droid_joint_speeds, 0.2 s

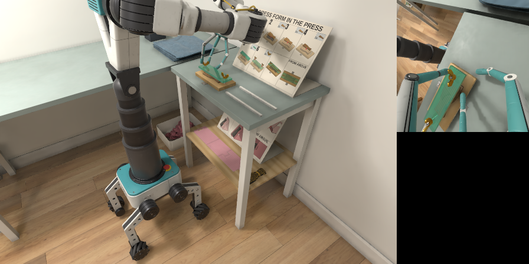R joints 77 14 -80 88 103 -100 81, 464 57 847, -48 5 -88, 87 -8 -48, 77, tips 0 -46 200, 38 22 199, -38 22 199. Torso joints 327. Base. Camera -245 -922 1382, 41 65 -63, 82 -57 -5

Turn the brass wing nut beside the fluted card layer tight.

[0.02, -0.10, 0.01, -0.22, -0.02, -0.04, -0.12, 0.56, 0.000, 0.005, 0.002, 0.000, 0.000, 0.000, 0.000, 0.000, 0.000, 0.000, 0.000, 0.000, 0.00]
